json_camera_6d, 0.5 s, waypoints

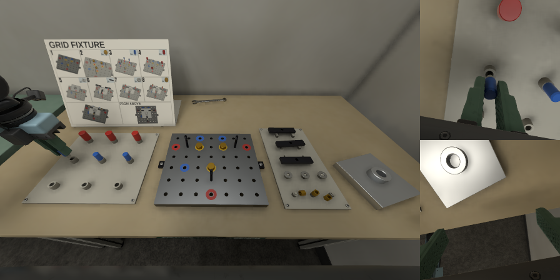R 522 86 257, -1 67 74, 100 0 1, 110. L -436 31 411, 1 67 74, 100 0 -1, 15. Base. Head 0 48. Camera 384, 0 -67 -74
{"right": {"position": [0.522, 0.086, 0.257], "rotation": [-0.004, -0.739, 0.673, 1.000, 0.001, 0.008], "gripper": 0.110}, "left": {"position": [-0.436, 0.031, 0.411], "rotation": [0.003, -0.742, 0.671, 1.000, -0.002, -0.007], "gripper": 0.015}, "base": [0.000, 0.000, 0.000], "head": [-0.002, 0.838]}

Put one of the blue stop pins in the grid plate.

{"right": {"position": [0.522, 0.086, 0.257], "rotation": [-0.003, -0.744, 0.669, 1.000, -0.001, 0.004], "gripper": 0.110}, "left": {"position": [-0.382, -0.008, 0.359], "rotation": [-0.003, -0.744, 0.669, 1.000, -0.003, 0.002], "gripper": 0.008}, "base": [0.000, 0.000, 0.000], "head": [-0.005, 0.837]}
